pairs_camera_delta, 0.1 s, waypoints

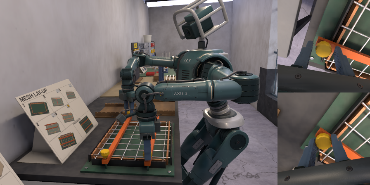R -51 107 1206, 4 97 22, 66 14 -74, 31. L 29 204 755, 4 97 22, -1 -22 97, 44. Base. Camera 436, -5 -97 -22

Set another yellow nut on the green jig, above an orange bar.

R: position x=+0 y=-2 z=-2 rotation rx=+0.0 ry=-0.4 rz=-0.4 grip=-30 | L: position x=+0 y=+0 z=+0 rotation rx=+0.1 ry=-0.1 rz=-0.2 | base forward=+0 left=+0 turn_left=+0.0
